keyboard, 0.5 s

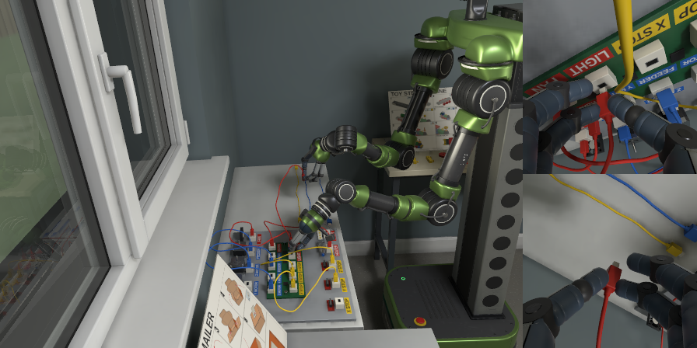R 112 728 1467, -46 88 14, 43 35 -83, 9, tips 0 -10 145, 12 23 146, -12 11 143. L 40 818 1140, -51 85 11, -54 -22 -81, 8, tips 0 7 144, 12 -23 147, -12 -13 146. Base. Camera 877, -3 44 90, 100 8 0

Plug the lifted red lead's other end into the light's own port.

R> x9 L> f11 x8
